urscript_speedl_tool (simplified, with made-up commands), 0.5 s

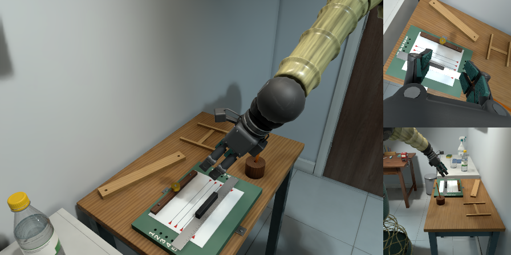R 49 434 536, -47 83 29, 51 -1 86, 73. Base. Camera 1375, -2 53 85, 100 4 0

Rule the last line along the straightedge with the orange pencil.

speedl(in_tool([0.010, 0.204, -0.122, 0.17, -0.06, -0.25]), a=5)
rq_move(130)
set_base([0.000, 0.000, 0.000])
